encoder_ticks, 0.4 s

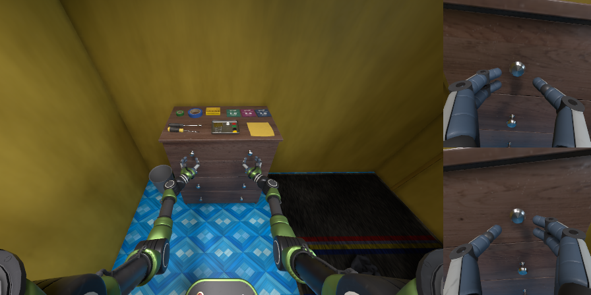R joints 6 19 59 99 -47 -13, 785 -197 46, 100 1 -5, 1 -100 0, 52, tips 0 -35 145, 12 34 147, -12 34 147. L joints 6 17 61 99 -46 -13, 780 203 47, 100 1 -4, 1 -100 0, 52, tips 0 35 146, 12 -34 147, -12 -34 146. Torso joints 547. Base. Head 0 43. Camera 117 0 779, 73 0 -68, 0 -100 0
2115,2260,2722,3171,1511,1898,52,0,-35,145,12,34,147,-12,34,147,2117,2247,2743,3170,1522,1905,52,0,35,146,12,-34,147,-12,-34,146,547,0,0,2048,2047,2537

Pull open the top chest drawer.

2110,2379,2532,3239,1497,1798,52,0,-35,145,12,34,147,-12,34,147,2111,2350,2581,3236,1521,1814,52,0,35,146,12,-34,147,-12,-34,146,547,0,0,2048,2045,2537
